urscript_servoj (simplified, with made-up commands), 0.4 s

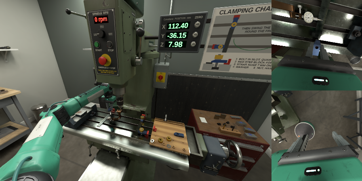R joints 162 71 -124 110 -57 115 -140, 393 -422 380, 0 0 -100, 0 -100 0, 110. L joints 71 63 -62 65 78 -96 14, 629 626 54, 0 1 -100, -25 97 1, 24. Torso joints 676. Base. Head 32 24. Camera 133 50 551, 77 48 -41, 53 -85 0
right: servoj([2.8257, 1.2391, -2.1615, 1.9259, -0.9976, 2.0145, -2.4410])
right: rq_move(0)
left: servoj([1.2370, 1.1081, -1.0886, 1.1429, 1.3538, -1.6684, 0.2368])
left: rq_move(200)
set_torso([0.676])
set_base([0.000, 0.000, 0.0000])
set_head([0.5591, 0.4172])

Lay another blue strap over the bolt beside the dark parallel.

right: servoj([2.8252, 1.2403, -2.1620, 1.9276, -0.9986, 2.0136, -2.4408])
left: servoj([1.2495, 1.1090, -1.1234, 1.1373, 1.3681, -1.6482, 0.2365])
left: rq_move(255)
